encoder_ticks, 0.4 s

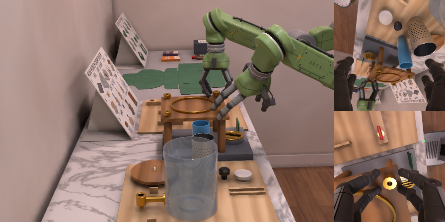R joints -14 27 39 48 64 -153 -98, 605 -65 174, 0 0 -100, -100 7 0, 32, tips 18 -24 147, 18 24 146, -18 23 147, -18 -23 147. L joints 29 -20 91 48 93 -142 -103, 512 274 242, 33 -47 -82, 82 57 0, 126, tips 18 74 146, 18 -74 147, -18 -74 147, -18 74 146. Torso joints 828. Base. Camera 483 1518 697, 18 -92 -35, -98 -17 -4
1888,2360,2493,2597,2781,308,936,32,18,-24,147,18,24,146,-18,23,147,-18,-23,147,2379,1817,3083,2594,3104,432,875,126,18,74,146,18,-74,147,-18,-74,147,-18,74,146,828,0,0,2048

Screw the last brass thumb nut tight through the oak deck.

1887,2390,2406,2680,2846,235,458,32,18,-24,147,18,24,146,-18,23,147,-18,-23,147,2379,1817,3084,2593,3104,432,875,126,18,73,147,18,-74,147,-18,-74,147,-18,74,146,828,0,0,2048
